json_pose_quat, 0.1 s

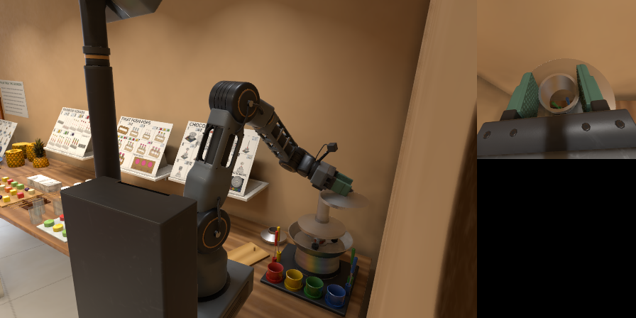R 429 -297 402, 5 -94 -34, -100 -5 0, 51. Base. Camera -481 -359 727, 86 42 -28, 44 -90 4
{"arm": {"position": [0.429, -0.297, 0.402], "rotation": [0.395, 0.592, -0.565, 0.416], "gripper": 0.051}, "base": [0.000, 0.000, 0.000]}

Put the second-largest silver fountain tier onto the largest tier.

{"arm": {"position": [0.460, -0.281, 0.453], "rotation": [0.363, 0.628, -0.519, 0.452], "gripper": 0.043}}
